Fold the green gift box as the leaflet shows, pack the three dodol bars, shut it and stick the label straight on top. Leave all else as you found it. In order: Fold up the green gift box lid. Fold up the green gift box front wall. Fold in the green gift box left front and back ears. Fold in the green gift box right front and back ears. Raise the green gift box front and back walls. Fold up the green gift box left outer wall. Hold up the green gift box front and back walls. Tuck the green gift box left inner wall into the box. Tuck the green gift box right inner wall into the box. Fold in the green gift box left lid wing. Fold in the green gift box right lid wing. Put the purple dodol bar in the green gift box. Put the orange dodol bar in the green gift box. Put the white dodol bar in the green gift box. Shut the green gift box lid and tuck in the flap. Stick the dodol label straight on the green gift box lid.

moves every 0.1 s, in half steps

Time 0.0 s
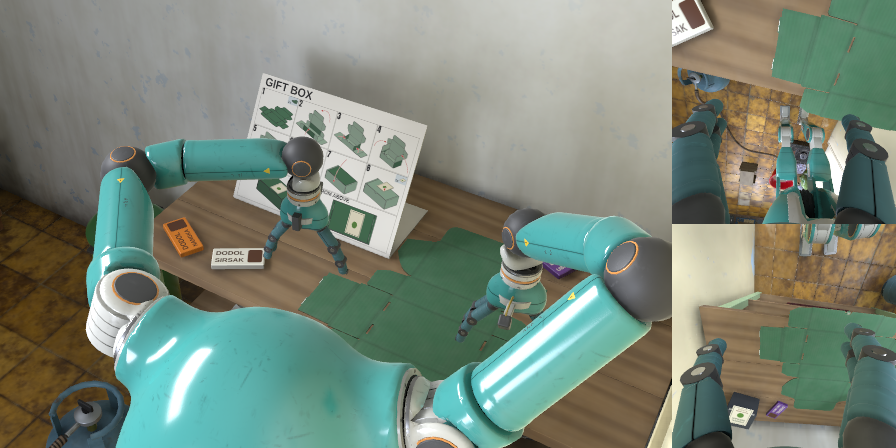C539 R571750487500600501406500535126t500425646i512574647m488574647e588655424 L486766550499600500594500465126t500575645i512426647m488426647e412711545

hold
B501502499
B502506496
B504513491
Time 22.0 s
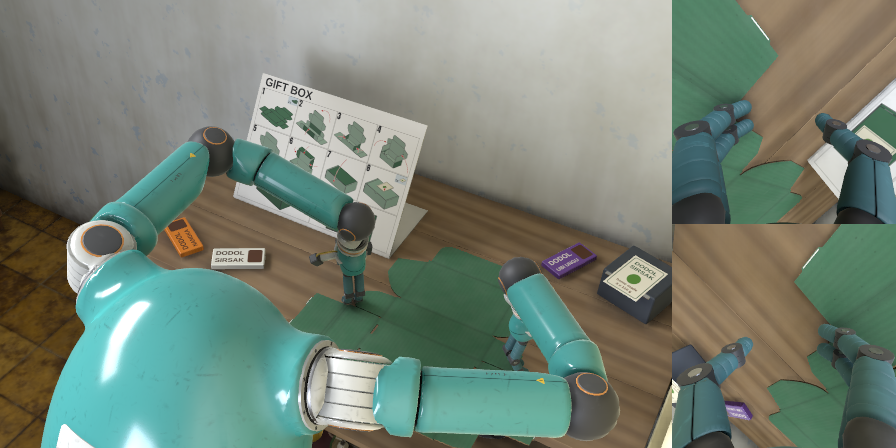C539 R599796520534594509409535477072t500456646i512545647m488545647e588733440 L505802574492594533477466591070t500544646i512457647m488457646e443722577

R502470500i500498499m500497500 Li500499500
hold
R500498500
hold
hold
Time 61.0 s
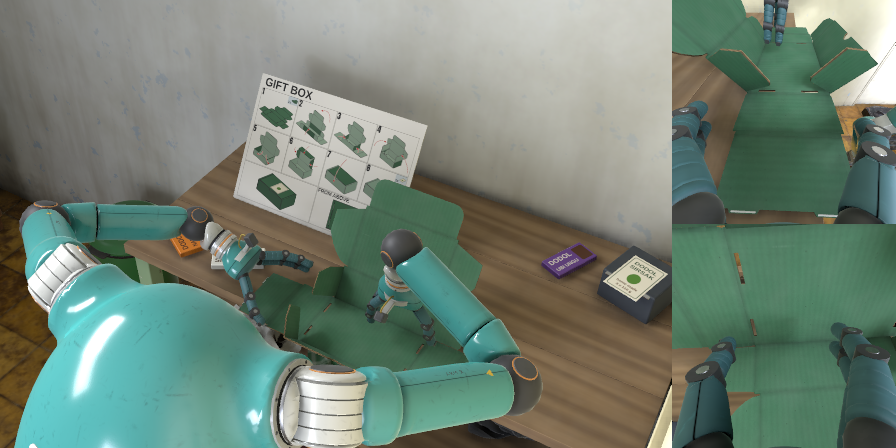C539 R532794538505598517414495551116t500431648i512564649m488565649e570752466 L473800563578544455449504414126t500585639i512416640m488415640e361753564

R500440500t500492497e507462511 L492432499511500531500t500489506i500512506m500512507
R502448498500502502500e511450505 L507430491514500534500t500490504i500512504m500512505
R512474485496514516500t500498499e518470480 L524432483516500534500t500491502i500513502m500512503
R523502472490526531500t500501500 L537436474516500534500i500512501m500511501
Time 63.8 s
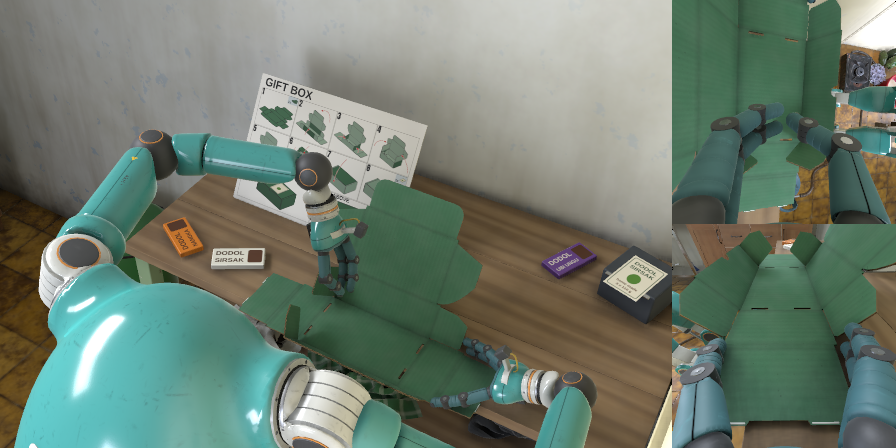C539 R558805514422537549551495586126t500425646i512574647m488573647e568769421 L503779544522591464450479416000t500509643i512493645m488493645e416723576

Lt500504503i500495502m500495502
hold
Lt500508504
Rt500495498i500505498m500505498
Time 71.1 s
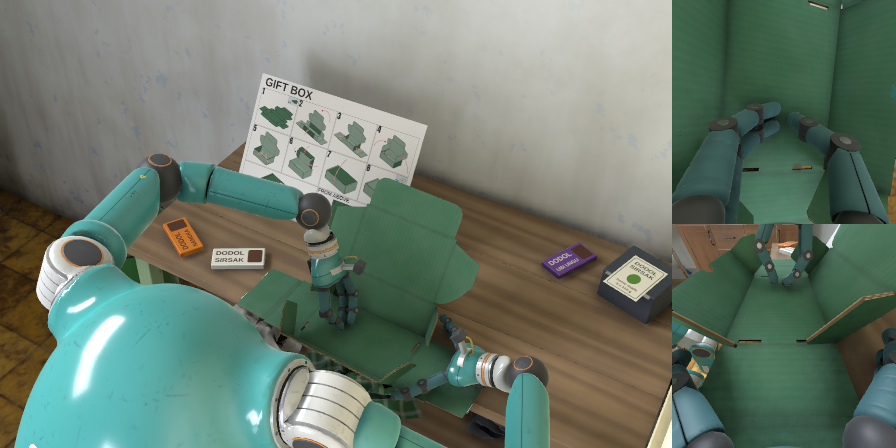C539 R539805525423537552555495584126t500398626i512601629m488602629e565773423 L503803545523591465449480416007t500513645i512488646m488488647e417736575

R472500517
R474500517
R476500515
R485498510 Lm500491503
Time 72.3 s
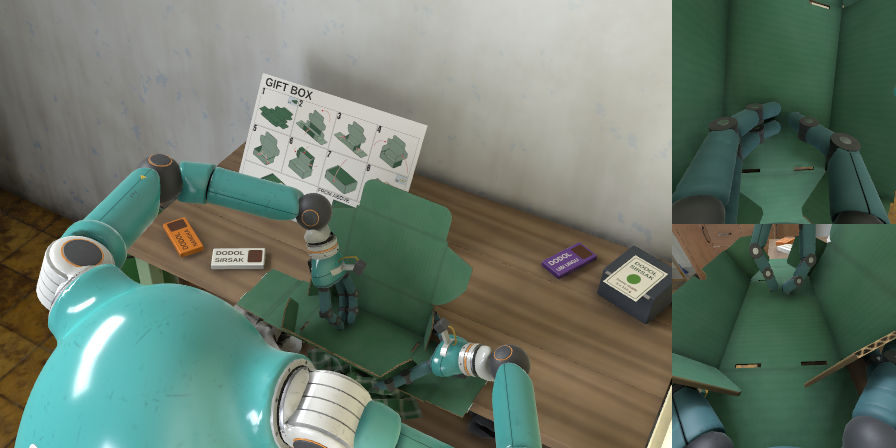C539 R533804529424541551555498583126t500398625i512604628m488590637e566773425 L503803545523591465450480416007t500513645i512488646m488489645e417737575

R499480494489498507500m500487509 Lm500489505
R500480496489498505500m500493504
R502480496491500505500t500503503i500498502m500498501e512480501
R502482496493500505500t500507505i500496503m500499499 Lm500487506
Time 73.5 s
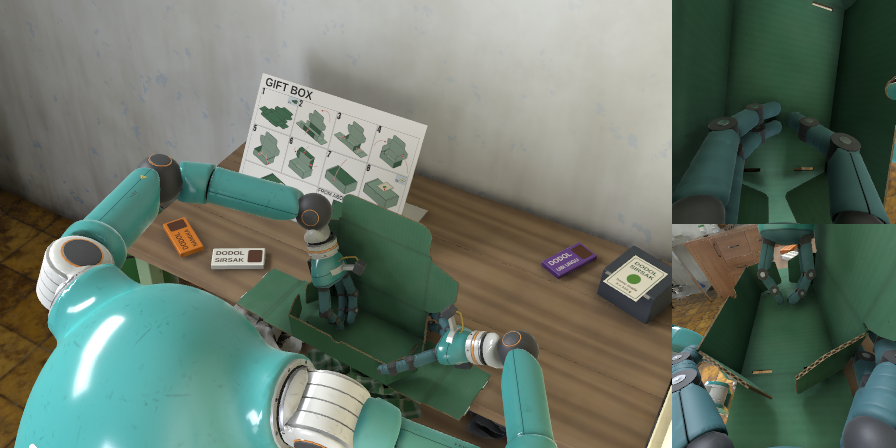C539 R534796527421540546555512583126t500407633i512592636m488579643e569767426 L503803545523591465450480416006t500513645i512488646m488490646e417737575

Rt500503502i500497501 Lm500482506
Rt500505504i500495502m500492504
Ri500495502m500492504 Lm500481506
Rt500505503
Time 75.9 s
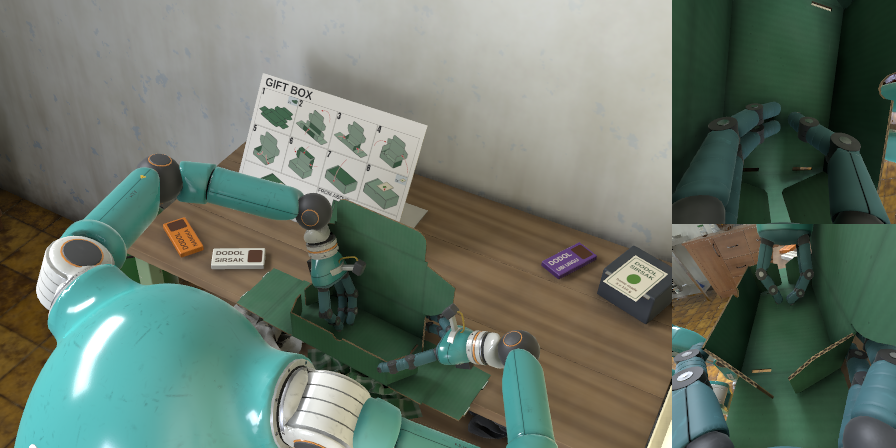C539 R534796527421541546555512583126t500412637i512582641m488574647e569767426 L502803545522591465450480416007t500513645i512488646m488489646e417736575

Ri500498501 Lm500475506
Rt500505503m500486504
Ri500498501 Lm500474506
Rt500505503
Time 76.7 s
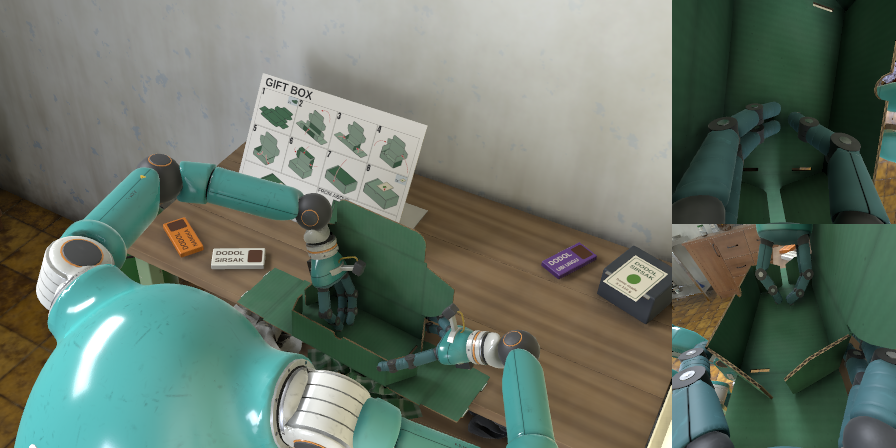C539 R534796527421541546555512583126t500415639i512578643m488570647e569767426 L502803545522591465450480416007t500513645i512488646m488489646e417736575

Rt500507504i500497502m500486503
Ri500497502m500485503 L500512500
Rt500507504i500497502 L500502500
Ri500498501 L500486500m500473506
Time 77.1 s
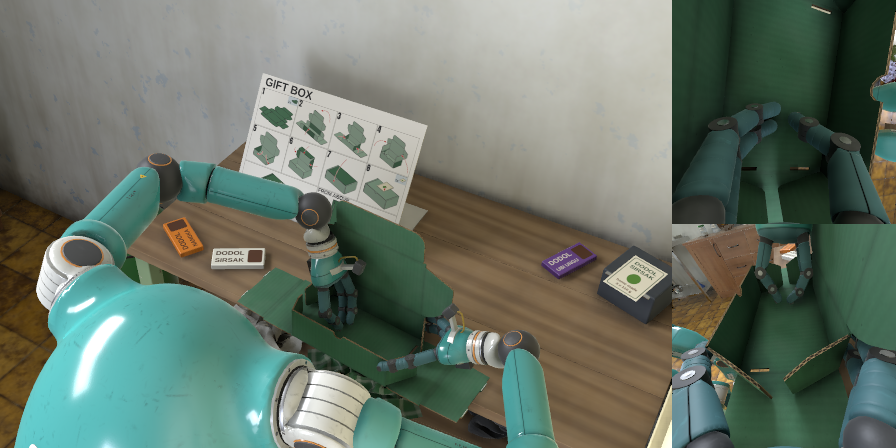C539 R534796527421540546555512583126t500415640i512576645m488570647e569767426 L502802545522591464450479416011t500513645i512488646m488481649e417736575

Rt500512506i500494503m500481502 L500466502
L500448502m500487502
Rt500513507i500494503m500481502 L500438500m500512498e498462504
L500438498m500522495e502460502
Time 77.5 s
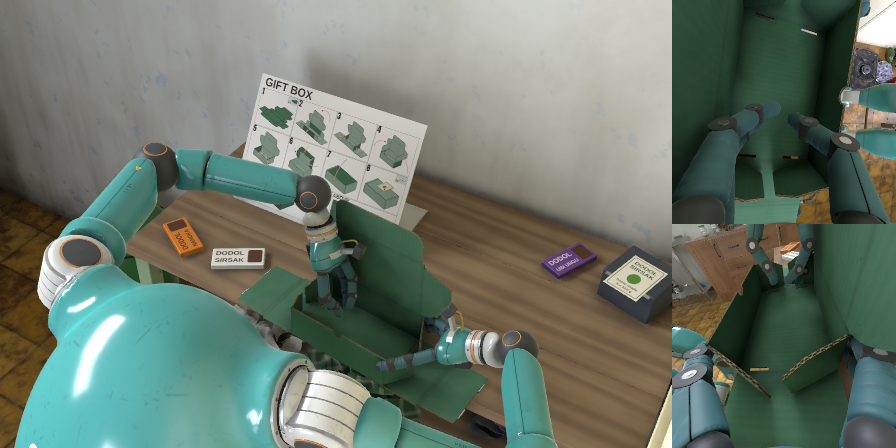C539 R534796527421540546554512583126t500415640i512570648m488568646e569767426 L502791545522591465450480416016t500513645i512488646m488470652e416731576

L500438500m500522495
L500446500
L500470498m500506498
hold
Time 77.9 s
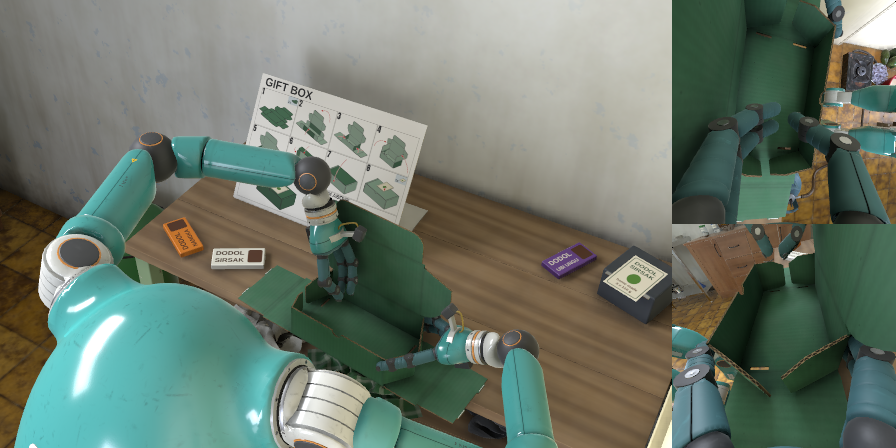C539 R534796527421540546554512583126t500415641i512569648m488569646e569767426 L502782545522591464450479416008t500513645i512488646m488487647e416725576

L500502500
hold
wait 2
Le500516500
Le500542498
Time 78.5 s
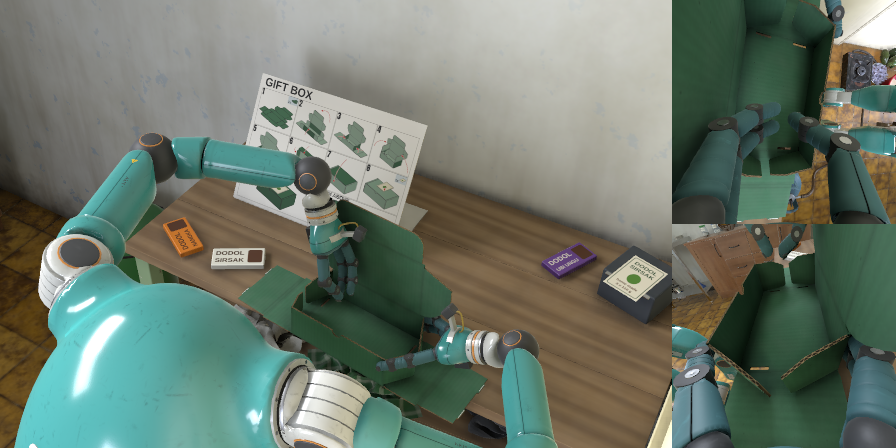C539 R534796527421540546554512583126t500415641i512569648m488569646e569767426 L502782545522591464450479416008t500513645i512488646m488487647e416726576

Le502556496
Le503558494
Le505560491
Le508560487
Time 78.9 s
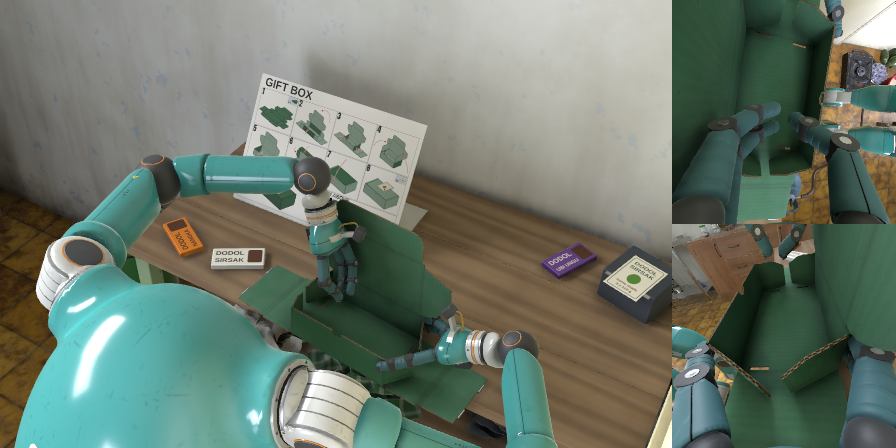C539 R534796527421540546554512583126t500415641i512569648m488569646e569767426 L502782545522591464450479416008t500513645i512488646m488487647e416739574

L500502500e510560485
Le512560481
Le512542485
L500500500
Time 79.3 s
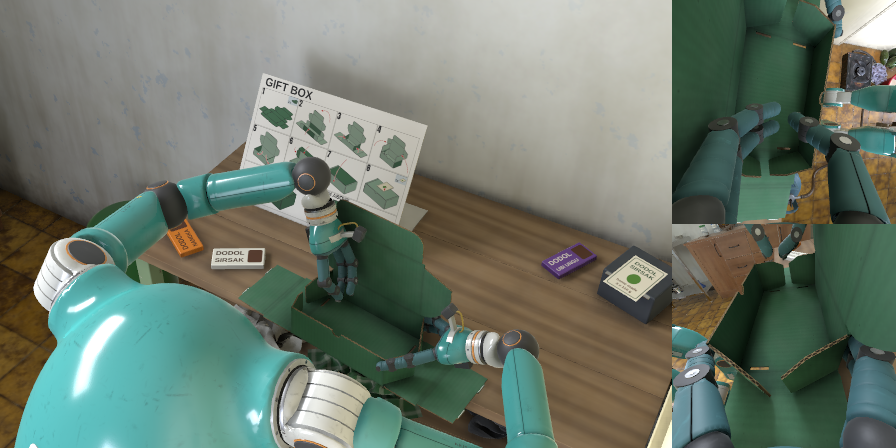C539 R534796527421540546554512583126t500415641i512569648m488569646e569767426 L502782545523591464450480416008t500513645i512488646m488487647e418750571

L498502500
hold
hold
R502504498 L460504483512510485500t500502500i500498500m500499500
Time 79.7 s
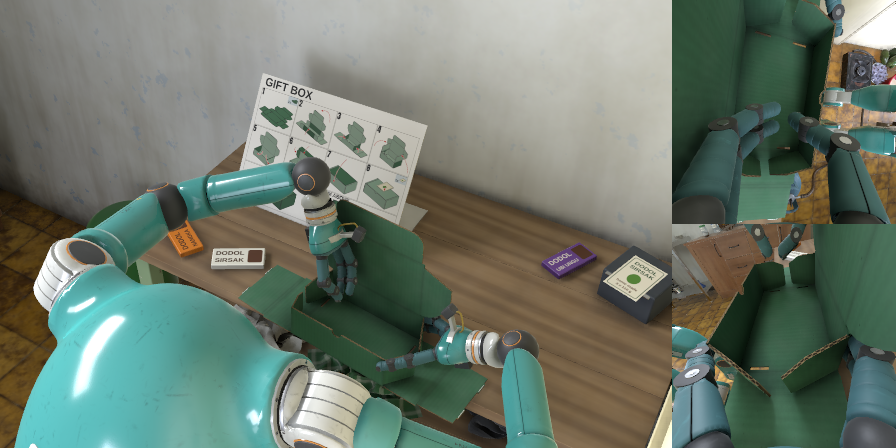C539 R534796527421540546554512583126t500415641i512569648m488569646e569767426 L502782545522591465450480416008t500513645i512488646m488487647e418751571

R502506498500502500500 L421508469525520471500t500510500i500490500m500490500
R500506498 L409512472530522465500t500518500i500482500m500482500
L417514485528522463500t500525500i500477500m500477500
Ri500498500m500482503 L428520500528524463500t500527500i500473500m500473500
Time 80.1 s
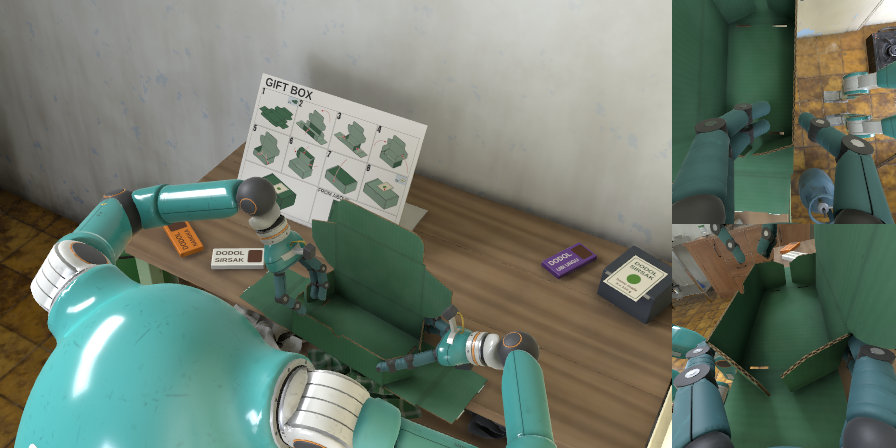C539 R534797527421540546555512583126t500416641i512569648m488569646e569768426 L485784540541589478436511424039t500529646i512473647m488473647e393756572

Rt500513505i500499500m500481503 L434526513530524465500t500528500i500471500m500471500
L439532523530524465500t500522500i500473500m500474500
Ri500499500m500482503 L438536531530524463500t500517499
Ri500498501m500483503 L430540530532524463500
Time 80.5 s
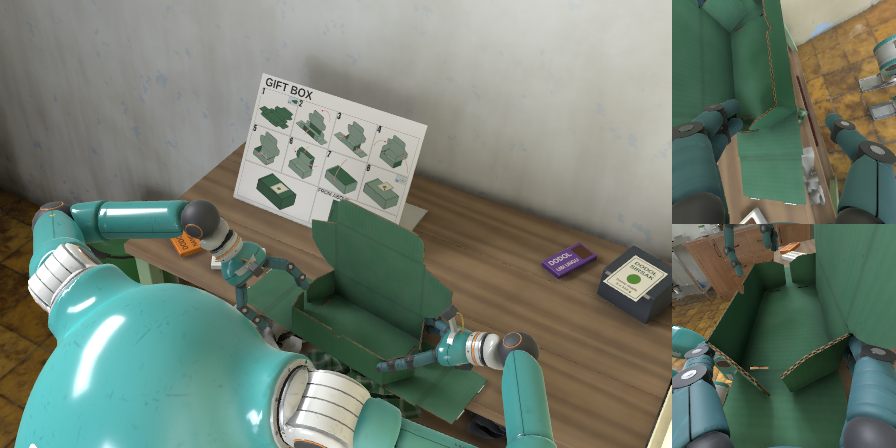C539 R534797527421540546555512583126t500416641i512568648m488569645e569768426 L471790545562578487431545443099t500558646i512442647m488442647e363757563

L422544528530524465500
Ri500497501 L421546523528522469500
L424544518523518470500t500500501e419414451
L436536515519516476500t500500501
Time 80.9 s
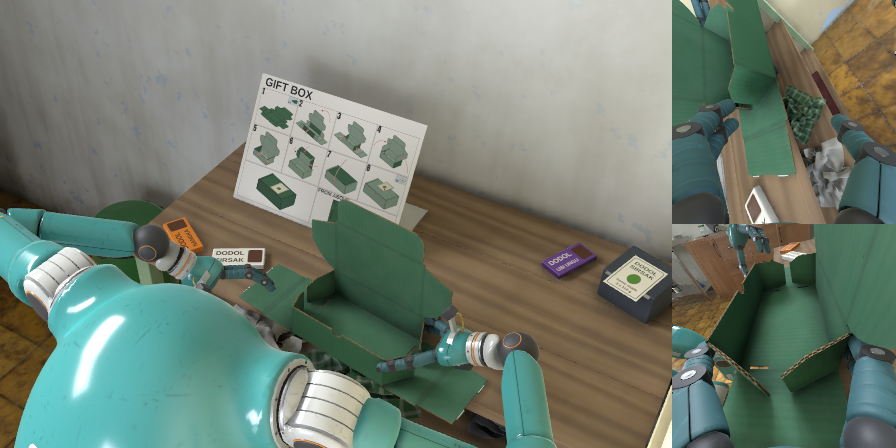C539 R534797527421540546555512583126t500416641i512568648m488569645e569768426 L455800550577563490438571465106t500563645i512439647m488440647e338744550

L452528519516510484500
L462526518513506487500
L466524514511508487500
L466522514511510487500e464574430
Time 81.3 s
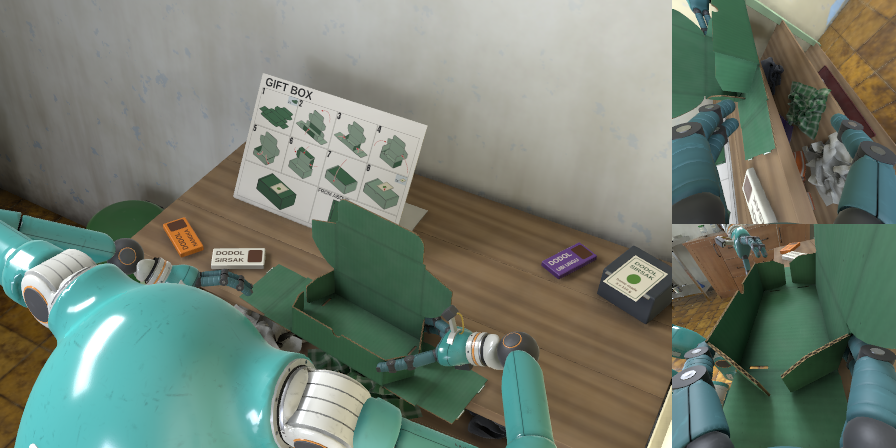C539 R534797527421540546555512583126t500416641i512568648m488569645e569768426 L445805553583554490445580476106t500562646i512439647m488440647e331741543

L457538523516512484500
L450558535521514476500
L458568538521516474500
L476570536521516476500
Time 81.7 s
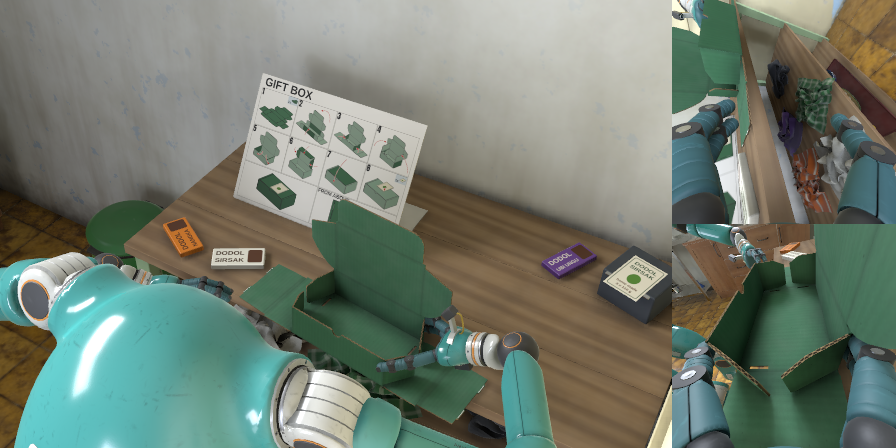C539 R534797527421540546555511583126t500416641i512568648m488569645e569768426 L436816560590541488458590492106t500562646i512439647m488440647e329767523

L491562529518514480500
L500548520514510485500
L503530512507506493500e524526505
L502514504e509506507
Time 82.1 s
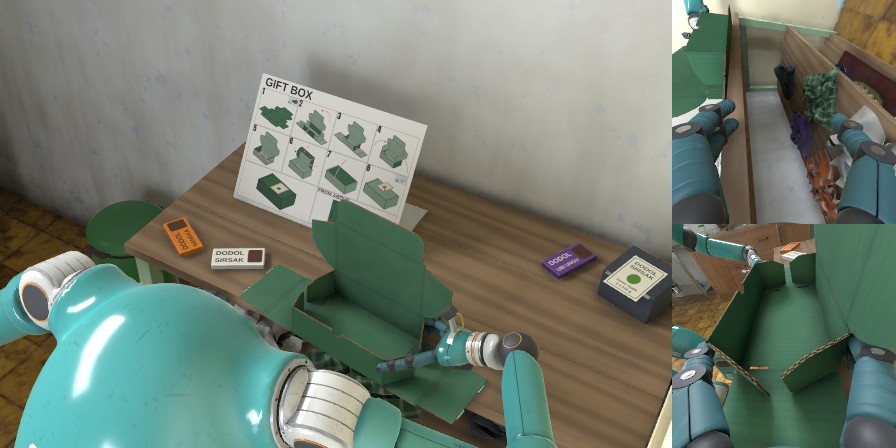C539 R534797527421540546555512583126t500416641i512568648m488569645e569768425 L435826565594531484469595504106t500562646i512439647m488440647e338781520

L500504502502500500500e500498502
hold
hold
hold
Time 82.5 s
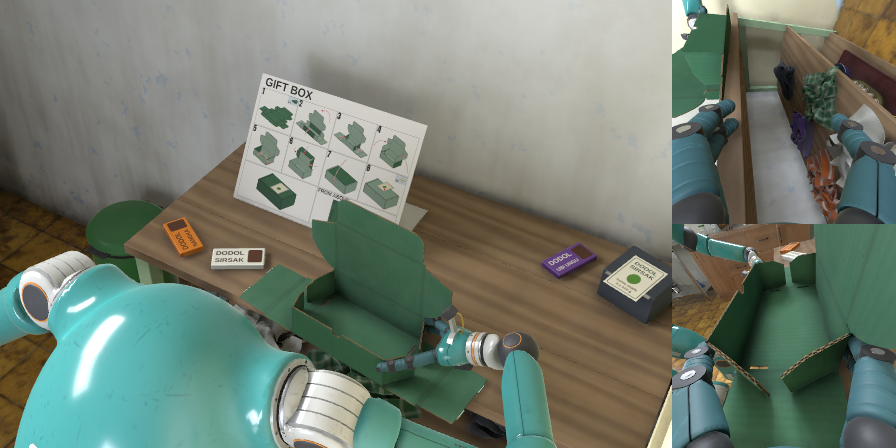C539 R534797527421540546555512583126t500416641i512568648m488569645e569768426 L435826565594531484470595505106t500562646i512439647m488440647e338781520

R504504504498494500500
R507504509498488500500
R507504511498486500500
R505504511498486500500
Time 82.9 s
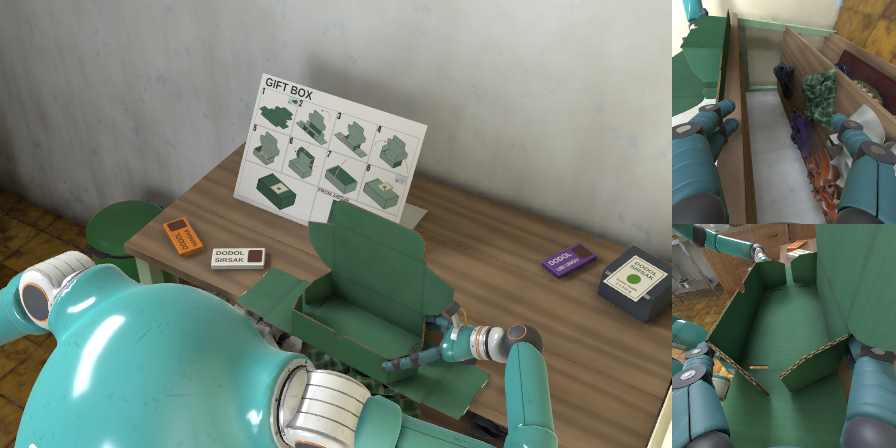C539 R535797528418541540548511587126t500416641i512568648m488568645e569768430 L435826565594531484469595505106t500562646i512439647m488440647e338780520

R503504508
hold
hold
R500504500498498502500
hold
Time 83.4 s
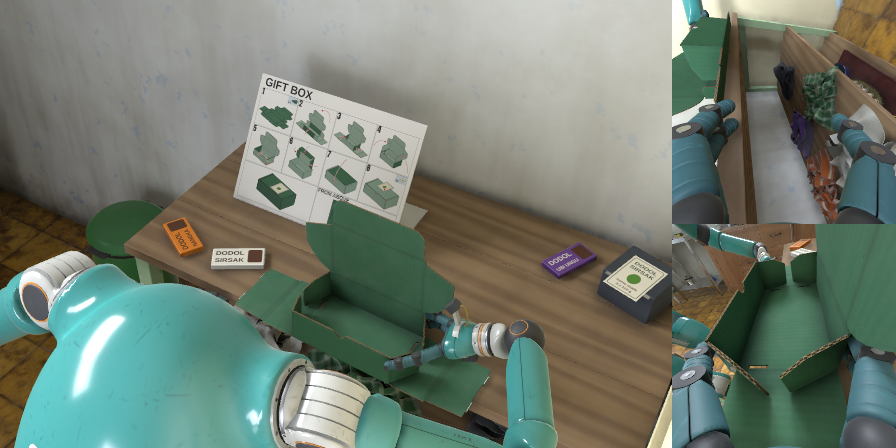C539 R535797529417541538546512588126t500416640i512568648m488568645e569768433 L435826565594531484469595505106t500562646i512439647m488440647e338780520

hold
L522502482500496500500t500496500i500504500m500503500
L544502467500494500500t500488500i500511500m500511500
L548494467i500511500
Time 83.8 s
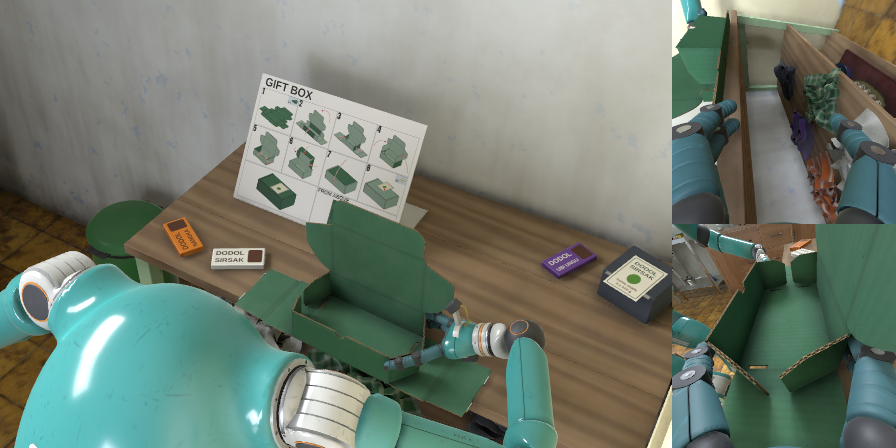C539 R535797529417541538546512588126t500416640i512568648m488568645e569768433 L440827562594531487469595504098t500558646i512443647m488443647e338782518

L543486475500498500500t500491500i500511500m500510500
L530480485i500511500m500511500
L515474494t500496500i500512500m500511500
L506454499500500504500t500495500i500512500m500511500e479466522
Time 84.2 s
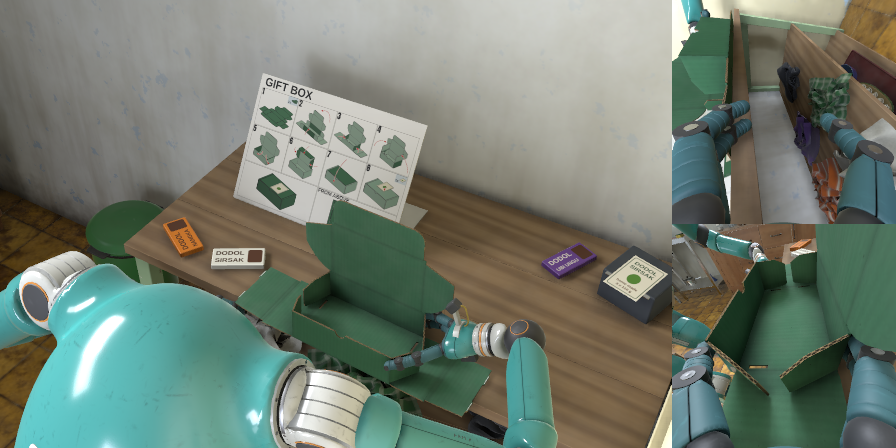C539 R535797529417541538546512588126t500416640i512568648m488568645e569768433 L446822558594531487469595504075t500550646i512457647m488457647e338781518

L506434499501502506500t500493500i500512500m500512500e472448537
L512424499501514508500t500492500i500512500m500512500e482442556
L518422498501526508500t500492500i500512500m500513500e500446570
L527424497503534508500t500490500i500506500m500506500e519452581
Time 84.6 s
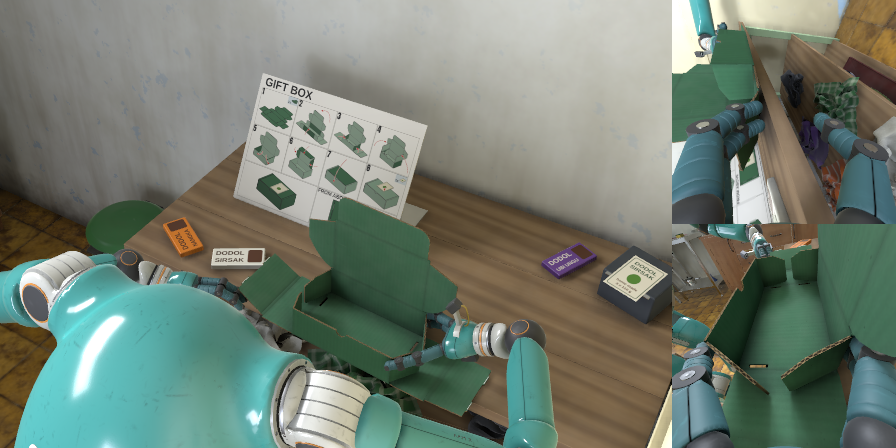C539 R536797529417541538546512588126t500415640i512569648m488569645e569768433 L448807557590537479464593508052t500541646i512470647m488473647e335769530

L533430492503538508500t500489500i500506500m500504500
R496504500500498500500 L536438488503538508500t500488499i500504500
L535446490503534508500t500497499m500501500
L523468494502520504500t500491497i500509498m500506498
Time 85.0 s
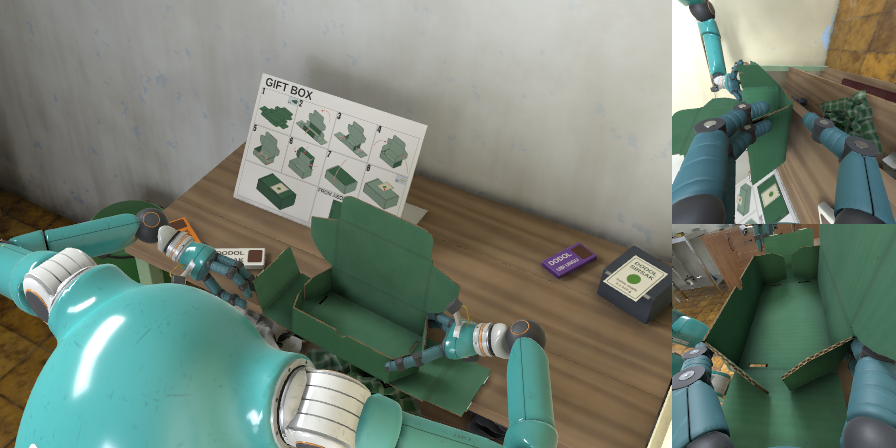C539 R536797529417541538545511588126t500415640i512569648m488569645e569768433 L455794554579543456462590521034t500529646i512476647m488480646e343763546

Lt500485495i500513496m500509497
L500500498500502500500i500512496
R498504502 Lt500500502i500495501m500490503
Lm500485504
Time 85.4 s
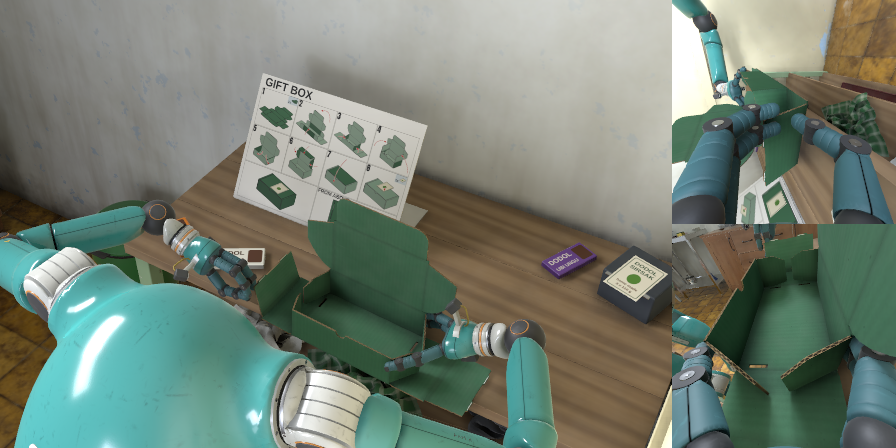C539 R535797529417541537545511589126t500415640i512569648m488569645e569768433 L456792554577544454462590523012t500517642i512487644m488489643e345763548

Lm500483504
Lt500503501m500486503
R498504502t500508504i500498501m500489503
R496504504t500502501i500499500m500498501
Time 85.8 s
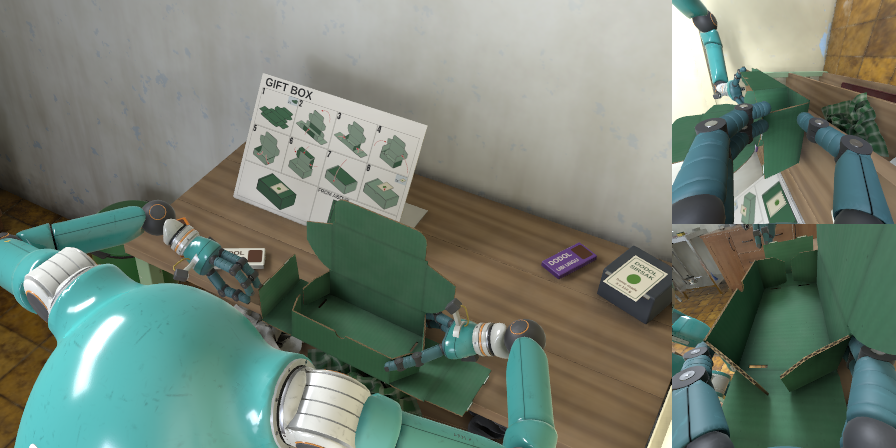C539 R535797529417541537545511589126t500415640i512568648m488568645e569768433 L456792554577544454462590523030t500524645i512478646m488474647e345763548

R494504503t500499500i500501500m500501500
R491502505t500498499i500503500m500503500 Lm500497500
R491502505t500498499i500504499m500503500 Lm500498500
R491500505t500498498i500505498m500506500 Lm500501500
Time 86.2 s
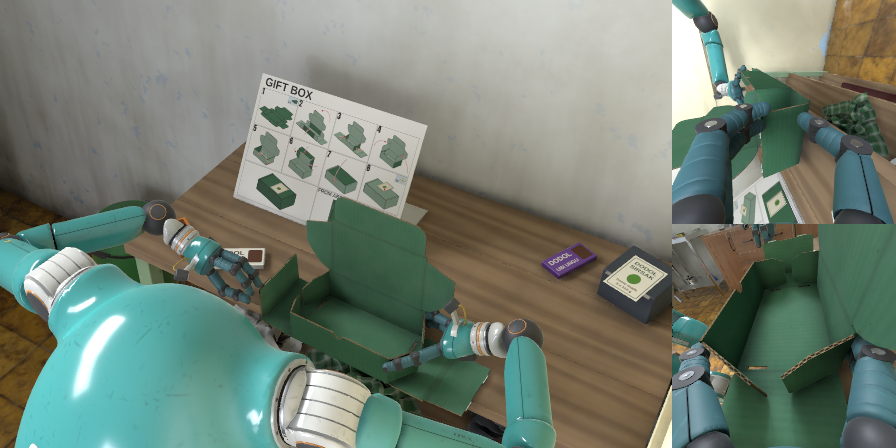C539 R534797529417541537545512588126t500411638i512573647m488572645e569768434 L456792554577544454462590523032t500524645i512478646m488471647e344763548

Ri500510495m500511497
Rt500503501i500510494m500508497 Lm500503500
Rt500506503i500509494m500504498
Rt500508504i500506495 Lm500503499
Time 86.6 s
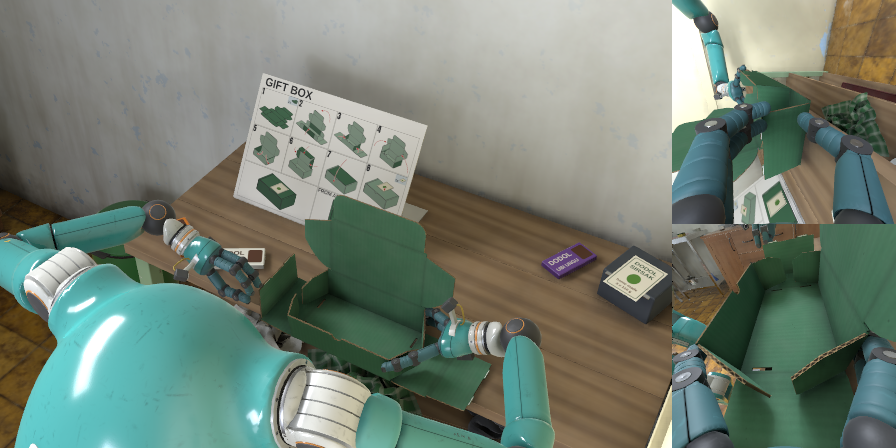C539 R534797530416541537545512589126t500410636i512583641m488581642e569769434 L456792554577544454462590523031t500524645i512478646m488474647e344763548

Rt500507504m500501500 Lm500503499
Rt500504502i500498501m500499500 Lm500503499
Rt500502502i500496503m500498501
R498500502 Lm500502500
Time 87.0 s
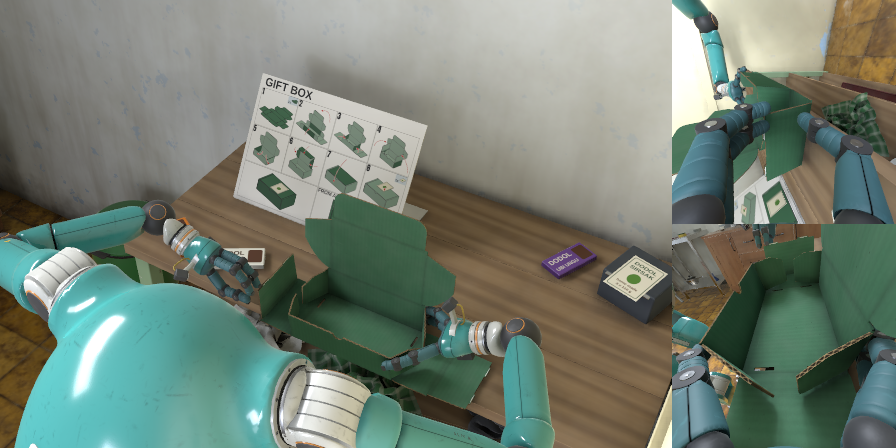C539 R534797530416541537545512589126t500413638i512584640m488583641e569769435 L456792554577544454462590523029t500524645i512478646m488477646e344763548

hold
R498500502500502500500t500502500i500499500m500499500
R494500503500504500500t500501500i500501499m500501500 Lm500501501
R491500505500506500500t500499499i500503498m500502499
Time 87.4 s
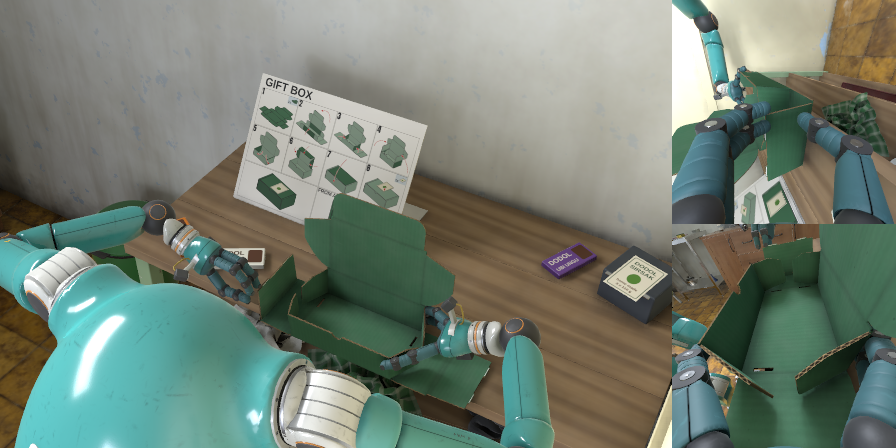C539 R533797530417540538546512588126t500412637i512584640m488582642e569769434 L456792554577544454462590523029t500524645i512478646m488478646e344763548

R491502505498508500500t500499499i500503498m500503498
R491502505498508500500t500499499
R492500503500506500500
R494500503500504500500 Lm500499500
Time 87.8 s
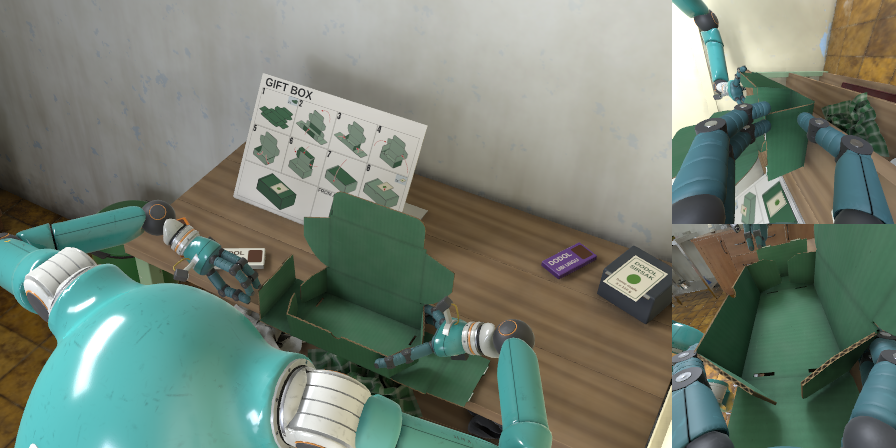C539 R531797531419541542550512586126t500410636i512587638m488585640e569769433 L456792554577544454462590523029t500524645i512478646m488478647e344763548

Rt500501501
hold
hold
Rt500499499i500501499m500492505 L487500507t500509500i500491500m500490500
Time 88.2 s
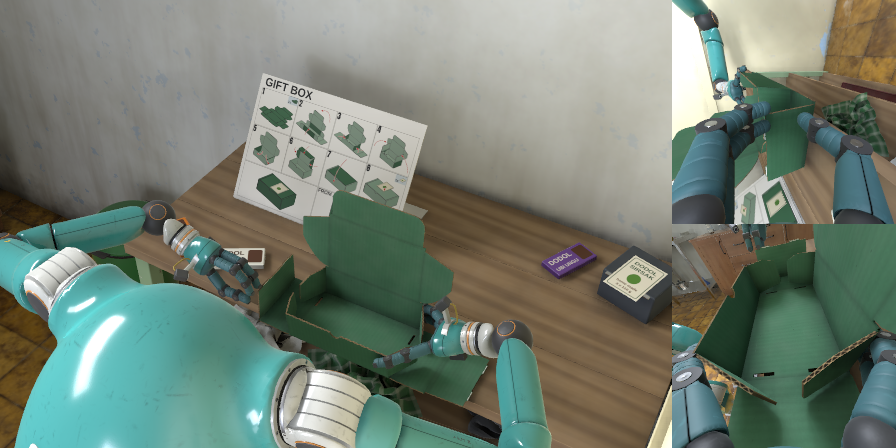C539 R531797531419541542550512586126t500409635i512587638m488586640e569769433 L456792554577544454462590523029t500524645i512478646m488477647e344763548

Rm500488507 L472498513t500517500i500483500m500479499
Rt500501501i500500501m500501500 L464498514t500518500i500482500m500475499
Rt500507504i500497502m500502498 L462496516m500477498
Rt500511507i500494503m500502498 L460490516m500484498
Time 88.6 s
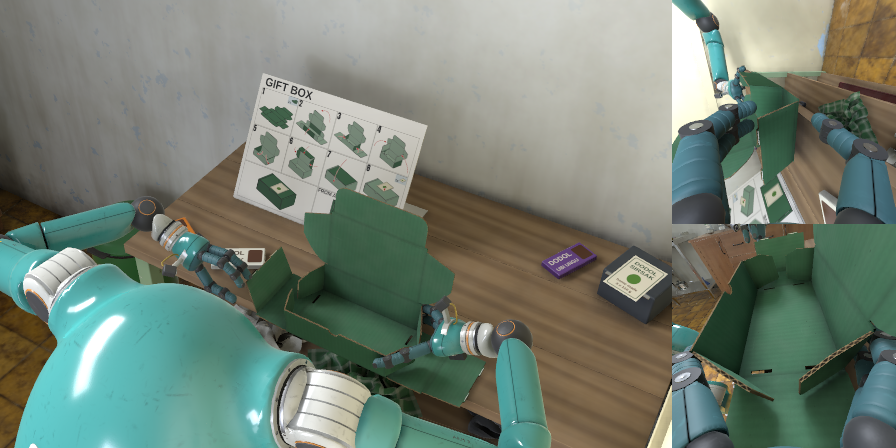C539 R531797532419541542551512585126t500409635i512587638m488584641e569769433 L449792557577544454462590523066t500541646i512461646m488455646e341761545

R500500500t500511506i500493503m500496501 L458484517m500498500e475472489
Rt500507504m500493503 L456480517m500506501
Ri500495503m500492504 L458478515m500509501
L473486511
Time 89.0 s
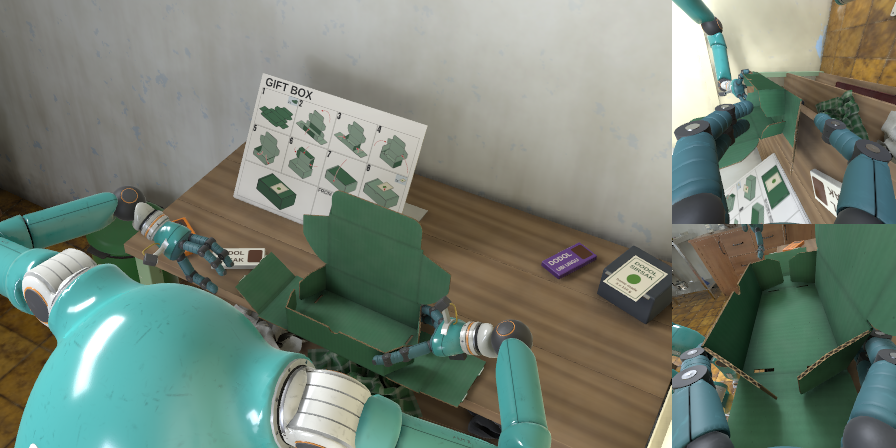C539 R531797532419541542551512585126t500417640i512582641m488581642e569769432 L440788561577544454462590523069t500543645i512459646m488454646e336755543

Ri500497502m500494503 L489494505m500504501
Rt500504502 L498500502
Ri500498501m500495502
Rt500504503i500498502m500494503
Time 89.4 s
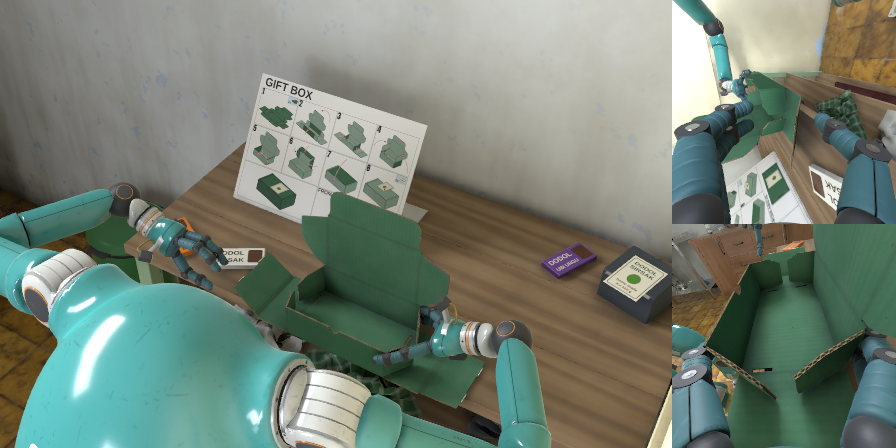C539 R531797532419541543551512585126t500418641i512579643m488579643e569769432 L438787561577544454462590523067t500543645i512459646m488458647e335754542

Rt500504502i500497501
Rt500504502i500496502m500494503
Rt500506503i500494503m500493504
Rt500508505i500493504m500490505
